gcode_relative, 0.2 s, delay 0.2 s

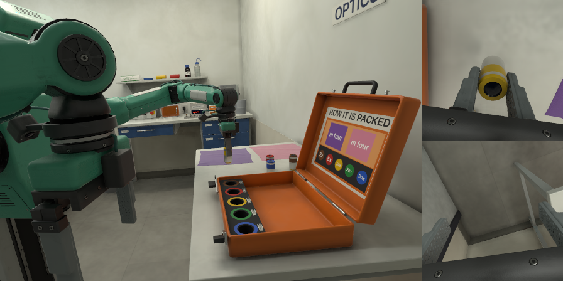R 451 -341 185, 0 0 -100, 0 100 0, 110. L 566 299 107, 0 0 -100, -19 98 0, 32. Base. Camera 622 -571 360, -13 96 -23, 99 12 -7

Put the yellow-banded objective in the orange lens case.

T2 G91 G1 X5.5 Y-43.3 Z3.9 A0.0 B0.0 C0.0 S22.6
